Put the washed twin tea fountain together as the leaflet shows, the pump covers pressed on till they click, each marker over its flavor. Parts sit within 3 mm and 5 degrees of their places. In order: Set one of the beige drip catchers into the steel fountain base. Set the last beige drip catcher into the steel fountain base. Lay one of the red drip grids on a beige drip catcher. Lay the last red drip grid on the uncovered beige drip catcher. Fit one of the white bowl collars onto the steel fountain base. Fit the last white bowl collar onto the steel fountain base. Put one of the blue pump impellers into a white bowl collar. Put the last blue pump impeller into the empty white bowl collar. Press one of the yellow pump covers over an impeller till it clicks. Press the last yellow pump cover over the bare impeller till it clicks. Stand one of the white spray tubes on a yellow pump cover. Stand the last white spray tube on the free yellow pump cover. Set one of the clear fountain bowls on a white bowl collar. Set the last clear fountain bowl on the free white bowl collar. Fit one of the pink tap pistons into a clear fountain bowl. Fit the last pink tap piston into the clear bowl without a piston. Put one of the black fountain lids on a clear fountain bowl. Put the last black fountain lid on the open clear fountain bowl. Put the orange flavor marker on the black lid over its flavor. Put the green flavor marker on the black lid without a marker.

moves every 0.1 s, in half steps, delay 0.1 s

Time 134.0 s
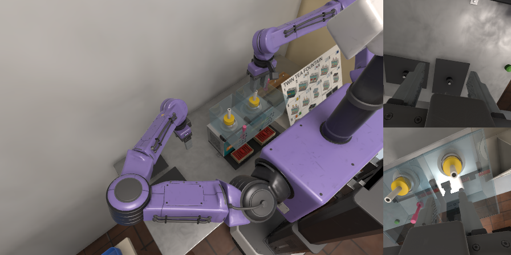C556 R554665404499600499592501539038e637599416 L472690358500600500559500419070e454613279

R576530642501560498500e565540496
R574540641502562497500e554542498
R573554636501560498500
R571568632501558498500
R568582625503550499500
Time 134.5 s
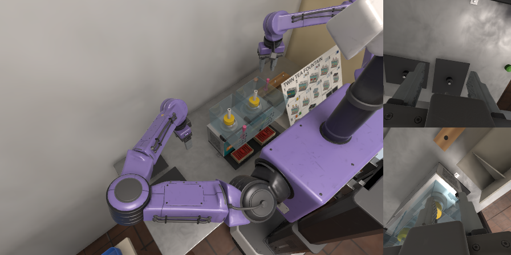C556 R570671435499600499600501496038e652608416 L472690358500600500559500419070e454613279

R563596617504544498500e511542509
R555612604503536499500e500546514
R548622590503528499500e488544518
R536622568503520499500e481540518
R525612546503514499500e479538517
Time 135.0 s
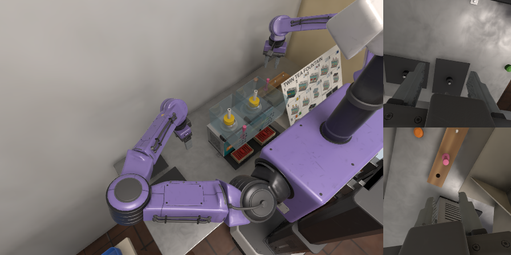C556 R583692459499600499594500465038e654617418 L472690358500600500559500419070e454613279

R513586523
R505558511503504499500
R502530504
hold
R500504500
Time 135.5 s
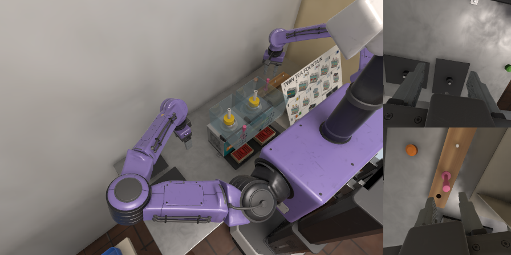C556 R587710465500600500591500459038e650623421 L472690358500600500559500419070e454613279

hold
hold
R499514502
R499530504500502500500
R499550504
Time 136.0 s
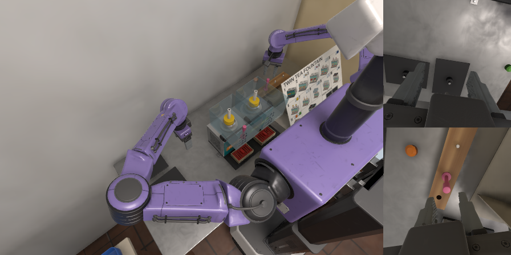C556 R587711466500600500591500459038e650623421 L472690358500600500559500419070e454613279

R499560504
R500560500499500502500
R500550500
R500534500
R500522500
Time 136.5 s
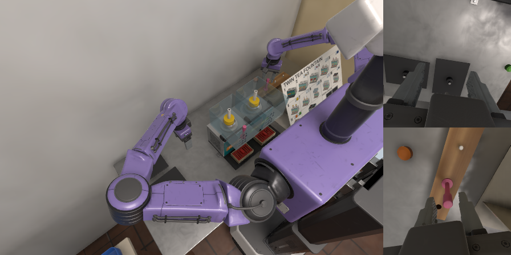C556 R587723466500600500591500458038e646627423 L472690358500600500559500419070e454613279

R501512498
hold
hold
R500500500500500500473
hold
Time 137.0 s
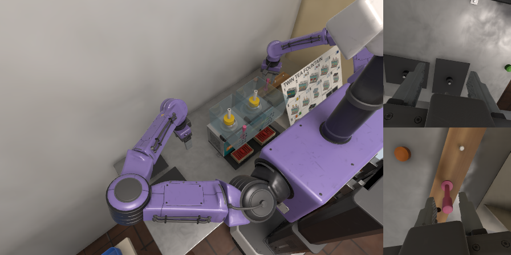C556 R587725466500600500591500458038e645628423 L472690358500600500559500419070e454613279

hold
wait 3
R500482500 L488512489501502498482
R500460500e516490494 L471526476501508498500
R500426500500498500500e523480491 L445550453504522493500
R499400497500496500500e532470485 L424566434508538488500
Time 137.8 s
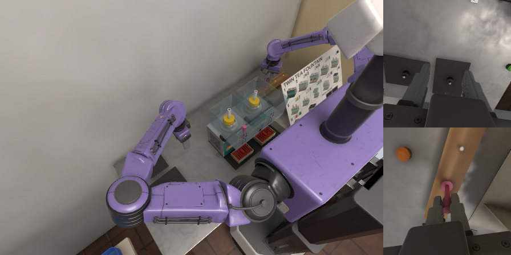C556 R587723466499600500591500458015e646627423 L470692356500600500557500418052e454614277

R498370499500492500500e530462484 L414576423508556481500
R499348497500488500500e532460481 L418576421508570477500
R499336497499480497500e525456481 L423574422507578476500
R500334493499472497500e518452481 L428574420505580474500
R493340474498464499500e515456481 L431574420502566479500
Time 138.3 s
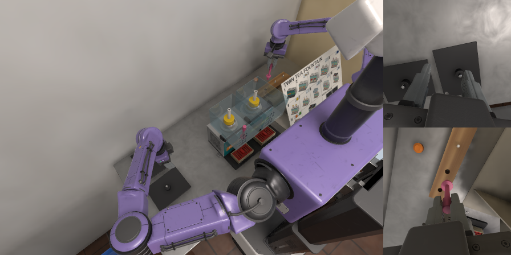C556 R586695466499600500593501465015e653619419 L453707341515599503519500402052e454628260

R485346447498458499500e516458480 L436572423501548484500
R477362415498450499500e516462480 L449558439499528490500
R471376392498446499500e514462478 L467540459501516496500
R469400371498442499500e513468480 L485522480
R467420360498444499500e507470483
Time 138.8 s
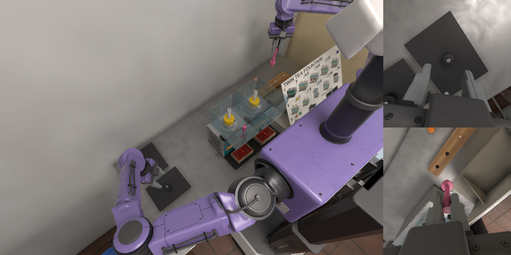C556 R583663453499600500600501496015e657610414 L440721326527596496485500401052e455632259

R466442350498446499500
R463458343498452499500
R462474337498460499500
R462486335498468499500e477460492
R466496340498476499500e467460495
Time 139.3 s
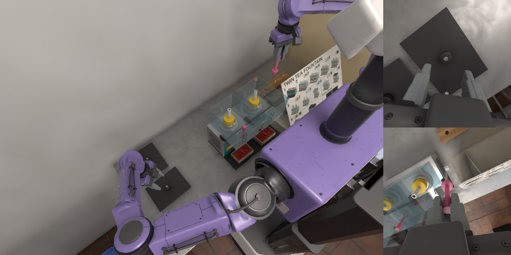C556 R575649421500600501594500534015e658603410 L440723325527596496483500401052e455632258

R469504349497482501500
R476514378496488499500
R483528411496492499500
R489564452
R495600479e478526526
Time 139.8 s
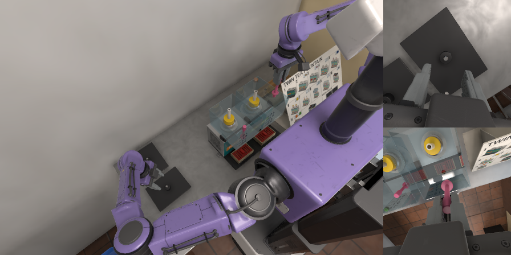C556 R569650391500600500589499546015e651595409 L440722325527596496483501401052e455632258

R499622494e479542534
R501622498e479546534
R501596498e482536527
R501566498
R501534498
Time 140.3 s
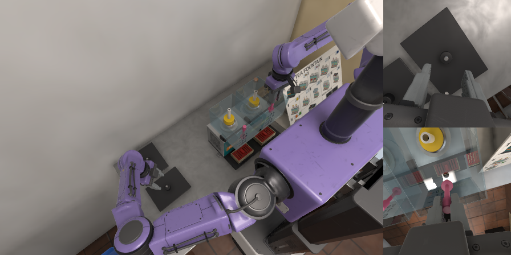C556 R568674389501600499588500547015e646601415 L440722325527596496483500401052e455632258

hold
R500504500
hold
hold
hold
hold
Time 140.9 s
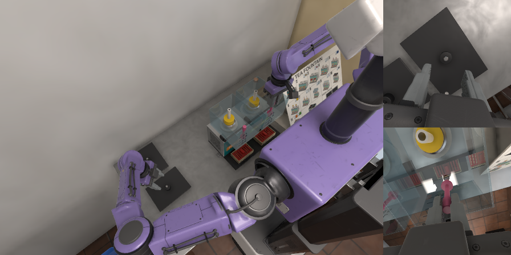C556 R568678389500600499588500547015e645603416 L440722325527596496483500401052e455632258

hold
L499500502
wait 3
R499506502 L504518501
R498514503502500501500 L512540501498500499500
R498530503 L517570499
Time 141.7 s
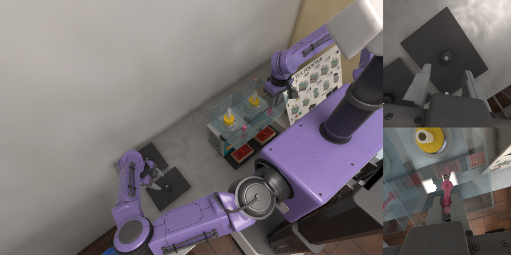C556 R568678389500600499588500547015e645603416 L440723326527596496484501401052e455632259

R499542502 L522584500
R500546500 L521584497
R500540500 L519570496
R502528501 L514548497
R502518501e498512506 L511532498
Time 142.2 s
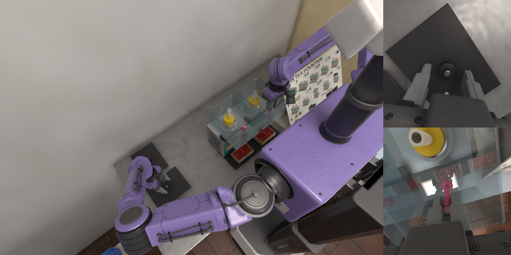C556 R568686389500600500588500547015e642605418 L444739325528596495483500401052e452635267

Re499512504
R500504500 L503506499
hold
L500500500500500500467
hold
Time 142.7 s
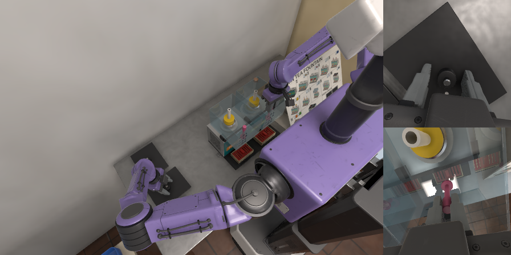C556 R568689389500600500588500547015e642607419 L445743325527596495483500401052e452636268

L500502500
hold
hold
hold
R500500500500500500510 L500484500
R500500500500500500508 L500462500
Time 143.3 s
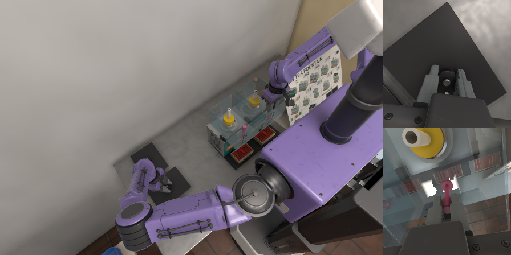C556 R568689389500600500588500547015e642607419 L445743325527596495483500401028e452636268

L500422500500496500500
R501500498 L502388501500492500500
L502360501500486500500
R501496498500500500507 L503346502500484500500
R500478500 L503342502498478499500
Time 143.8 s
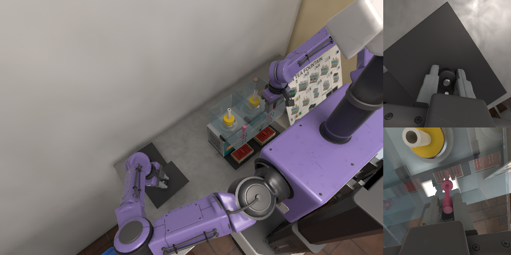C556 R568689389500600500588500547023e642607419 L445723325527596497489500401028e455632258

R500456500 L507342507498474499500
R500428500 L523348516498466499500
R501410506e527470477 L543354529499460497500
R507412529e538486480 L569368544499452497500
R512428561500500500540 L588382559501446498500
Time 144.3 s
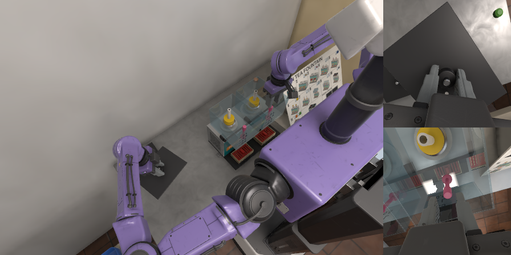C556 R568676390500600500588500547030e645603416 L450690328527596504513500401028e460634247

R521448605 L605402570500440500500
R527466639498500499500 L616418578500436500500
R533486659 L623436582498434499500e480456544
R537506664 L626446585501432498500e480444559
R537528664 L628458586501432498500e480432576
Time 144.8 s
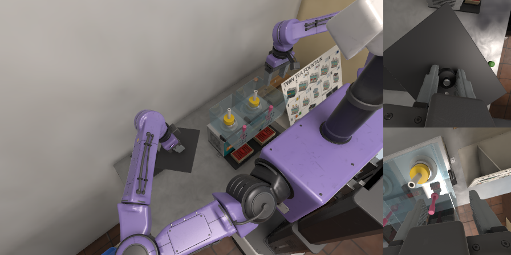C556 R573666415500600499588501547070e656607413 L473671344522596515556500417028e458627251

R537546660 L630464587502434497500
R536566654 L631472585501438498500
R536580647e491540518 L632478586501444498500
R533586630 L632482586501450498500e526396638
R529584608504500501500 L633486589502456497500e544402645
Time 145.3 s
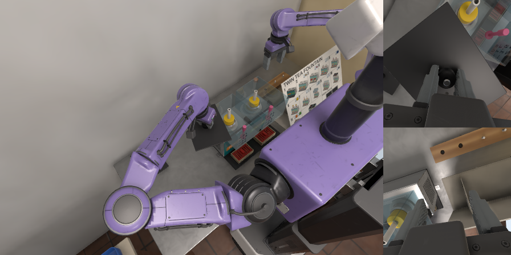C556 R580676446500600498588501547070e657615416 L498665361513596523586501449028e456609272

R520568578 L634492587502464497500e562412648
R513548549 L634494587503470499500e579422647
R505526525 L635498586503476499500e593438642
L637500587503480499500e603454634
L636504589501486498500e608470626
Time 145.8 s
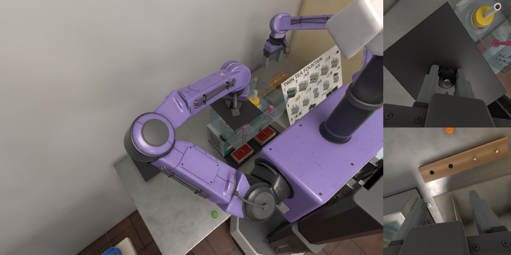C556 R584690463500600500588500547070e654620418 L529663382506596526597501476028e470589304

L632506586501492498500e609486617
L621508579e600500598
L604510567e588510581
L578506550e566512556
L551504535
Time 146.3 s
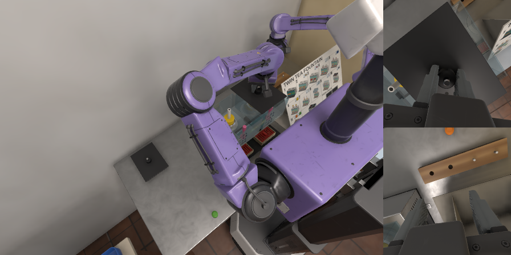C556 R584690463500600500588500547070e654620419 L555665399504596526598501481028e492586328

L528502516
hold
L502498501
hold
hold
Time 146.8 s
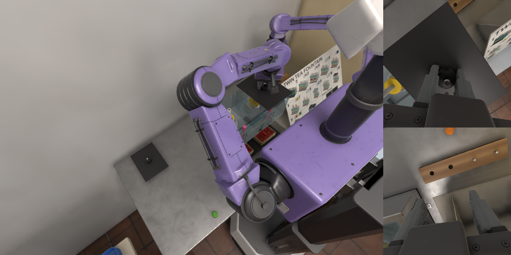C556 R584690463500600500588500547070e654620419 L560665402505596527598500481028e498587333

L500508500497498501500
L498516499496498499500
L497522498494498501500
L496522499494500501500
L497520501
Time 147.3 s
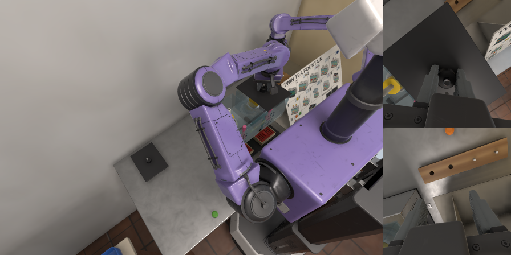C556 R584690463500600500588500547070e654620419 L559668402504597525598500482028e499588334

L499514502
L499508504
L500504507
L501506506504500498500
L502510501509500497500
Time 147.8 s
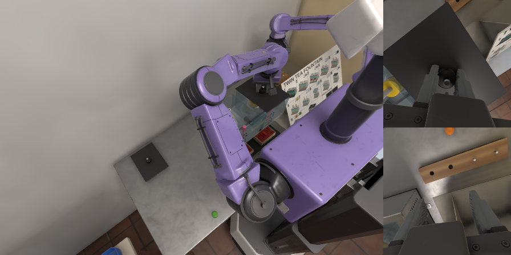C556 R584690463500600500588500547070e654620419 L559671403504597524598500481028e499590335

L499512497
R500500500 L498510496
L499506497
hold
L501500498
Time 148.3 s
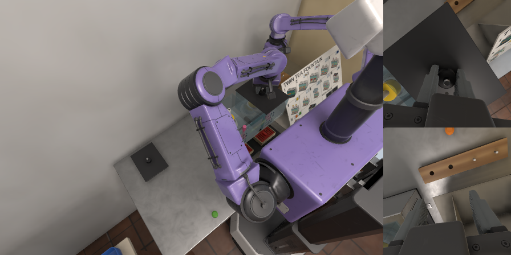C556 R584690463500600500588500547070e654620418 L559673403506596528598500481028e499589335

hold
hold
L498500499500500500510
L500500500500500500508
hold
hold
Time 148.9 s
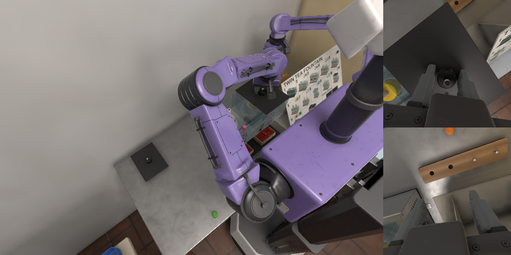C556 R584690463500600500588500547070e654620418 L559673403506596528598500481037e499589335

L499496497500500500512e494504501
L499482494
L496466488
L489448481
L476442474
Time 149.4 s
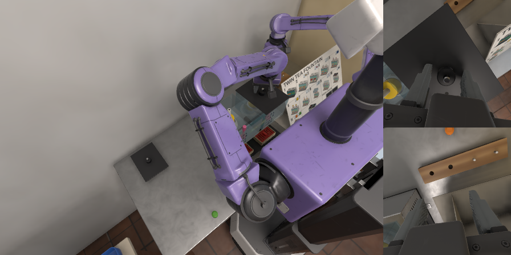C556 R584690463500600500588500547070e654620418 L559670402506596528598500481048e498589334

L444448465e448482448
L409466453497500501504e424492434
L376484448e404504421
L358498443494498501500e400514412
L352508444494498501500e403526408
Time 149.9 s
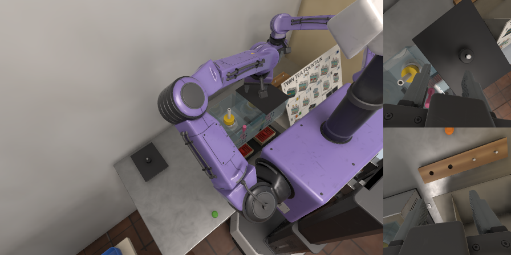C556 R584690463500600500588500547070e654620418 L546661394506596527598500481052e485585322

L351518446492498502500e411536407
L351526449492500502500e419544409
L350534450491500503500e429550412
L351540453491500503500e439552416
L351546456488498504500e449554425
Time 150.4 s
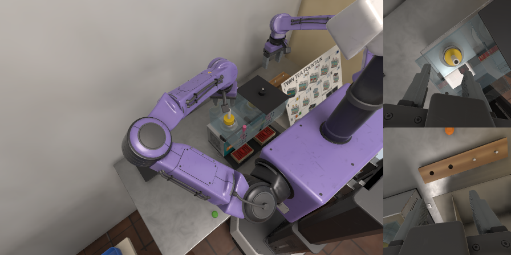C556 R584690463500600500588500547070e654620418 L514664383505597523598499482052e466593301

L352552459488498504500e458554433
L354558460488498504500e467554442
L355564461487500506500e473552451
L356568464485500504500e477550463
L358572465485498504500e482546473
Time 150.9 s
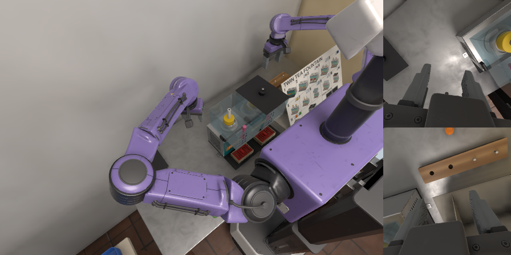C556 R584690463500600500588500547070e654621418 L482675374503599515598499483052e457605286

L360578469486498503500e484546484
L363584471488498504500
L366588473488500504500
L369592477491500503500
L372596479492500504500
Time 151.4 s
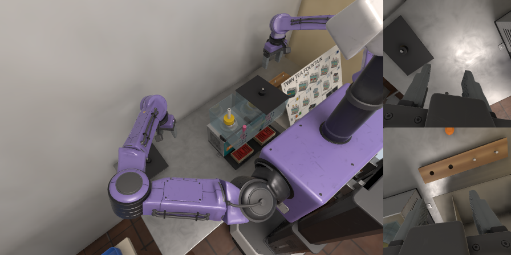C556 R584690463500600500588500547070e654620418 L452692367502600505599499483052e453615283

L374600483
L380602485495500504500e494554542
L392596488e495560543
L412586491
L437566494
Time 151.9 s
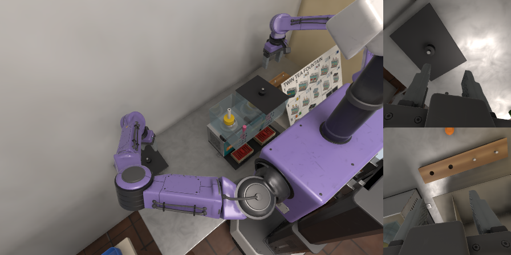C556 R584690463500600500588500547070e654620418 L426713363501600500599499483052e452625290

L461546498
L481524499
L493510500
hold
hold
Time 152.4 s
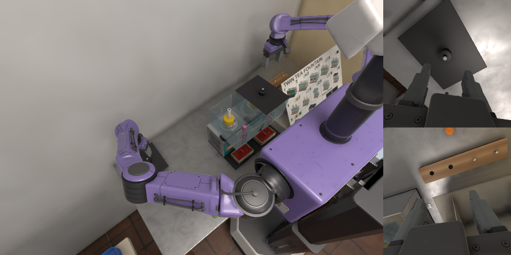C556 R584690463500600500588500547070e654620418 L417723362500600500599500483052e452631295

L497520501
L494544501497498501500
L493574503
L495588504
L497586501
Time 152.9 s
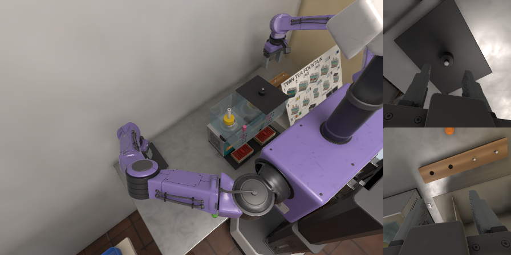C556 R584690463500600500588500547070e654620418 L416731363500600499599500484052e453635298

L500574500
L500552500
L500534500
hold
L500506500
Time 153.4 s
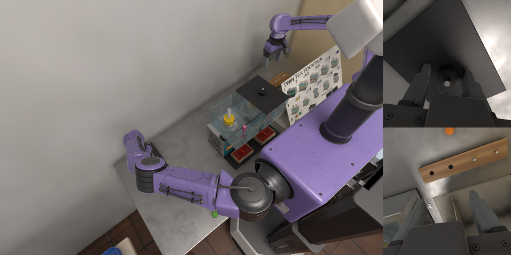C556 R584690463500600500588500547070e654620418 L416744363500600499599500484052e455643305

hold
L500500500500500500467
hold
L500502500
hold
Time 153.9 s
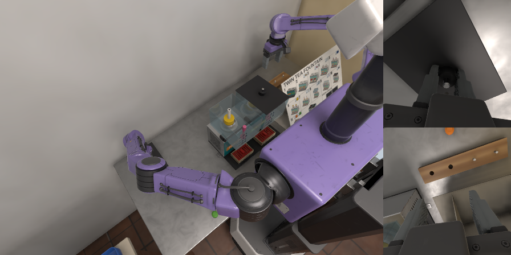C556 R584690463500600500588500547070e654620418 L416745363500600499599500484029e455644305

hold
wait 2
R488502514500502500480 L500484500
R473506533500506500500 L500460500e491478477
R446516563502520501500 L504418501
R427528584502536501500 L512386501
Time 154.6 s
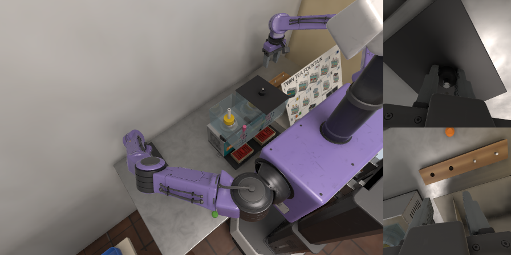C556 R583690465500600500589500546050e651620420 L416742363500600499599500484028e455642304

R423534583502552501500 L527360503
R434540569500560500500 L542352506e491422446
R464550546502566501500 L560352507
R492562530504570501500e461528508 L577356508
R510574524514574500500 L593366509
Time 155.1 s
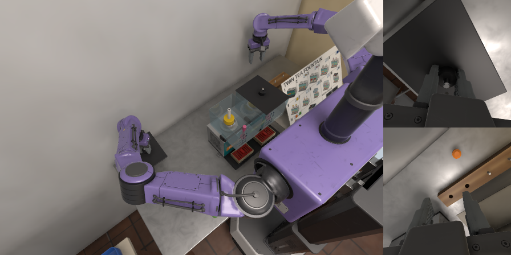C556 R568698480500600500599500511050e628622425 L422714364499600500599501484028e452627292

R518580524524576497500 L606374511
R523588527533576491500 L615386512
R524594528535572487500 L621394514e514446486
R524602528531562487500 L628404514e515452496
R525602527521548490500 L635412514
